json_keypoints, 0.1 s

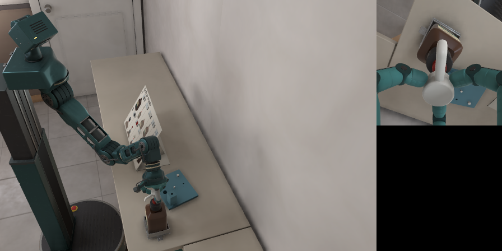R 471 -348 242, 1 0 -100, -17 98 0, 30, tips 0 -25 135, 20 11 136, -20 11 136. Base. Camera 463 -1207 1377, 12 75 -66, 99 -13 3
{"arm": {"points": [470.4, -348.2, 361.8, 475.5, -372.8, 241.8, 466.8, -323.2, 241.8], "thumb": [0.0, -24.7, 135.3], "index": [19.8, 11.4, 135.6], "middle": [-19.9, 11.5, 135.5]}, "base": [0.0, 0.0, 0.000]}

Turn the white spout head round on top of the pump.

{"arm": {"points": [470.9, -346.7, 360.8, 471.1, -364.5, 240.8, 472.2, -328.8, 240.8], "thumb": [0.0, -19.9, 132.6], "index": [12.9, 7.5, 132.3], "middle": [-12.1, 7.2, 131.1]}, "base": [0.2, 0.0, 0.000]}
